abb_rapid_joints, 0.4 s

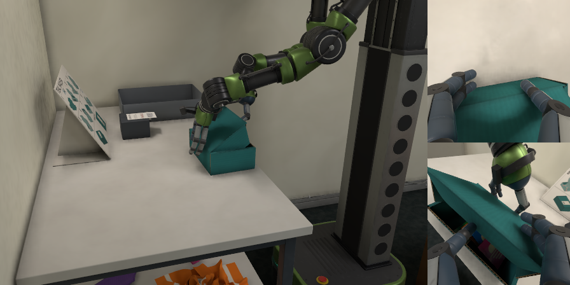R joints -11 -8 94 48 -71 19, 521 -22 935, 73 40 -56, 64 -68 34, 76, tips 0 -47 145, 12 45 146, -12 46 147. L joints -10 28 46 54 -66 65, 645 19 869, 27 -19 -95, -17 -97 14, 76, tips 0 47 146, 12 -46 147, -12 -46 147. Torso joints 778. Base. Camera 932 1227 1375, -26 -89 -38, -96 28 0
T_ROB_R: MoveAbsJ [-10.7,-7.6,94.0,48.3,-71.2,18.7], vmax, fine, tool0;
T_ROB_R: g_MoveTo 75.8;
T_ROB_R: Set_thumb [0.0,-47.2,145.2];
T_ROB_R: Set_index [11.5,45.0,146.4];
T_ROB_R: Set_middle [-11.5,46.3,146.7];
T_ROB_L: MoveAbsJ [-10.0,27.6,45.6,53.9,-66.4,64.9], vmax, fine, tool0;
T_ROB_L: g_MoveTo 76.0;
T_ROB_L: Set_thumb [0.0,47.0,145.6];
T_ROB_L: Set_index [11.5,-46.0,146.8];
T_ROB_L: Set_middle [-11.5,-46.2,146.9];
Set_torso [778.4];
Set_base [0.0,0.0,0.0];

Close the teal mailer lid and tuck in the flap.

T_ROB_R: MoveAbsJ [-12.5,-12.4,89.7,55.2,-55.2,3.7], vmax, fine, tool0;
T_ROB_R: g_MoveTo 73.4;
T_ROB_R: Set_thumb [0.0,-45.6,145.4];
T_ROB_R: Set_index [11.5,44.6,146.3];
T_ROB_R: Set_middle [-11.5,45.1,146.3];
T_ROB_L: MoveAbsJ [-10.0,27.6,45.6,53.9,-66.5,64.9], vmax, fine, tool0;
T_ROB_L: g_MoveTo 76.7;
T_ROB_L: Set_thumb [0.0,47.3,145.5];
T_ROB_L: Set_index [11.5,-46.3,146.8];
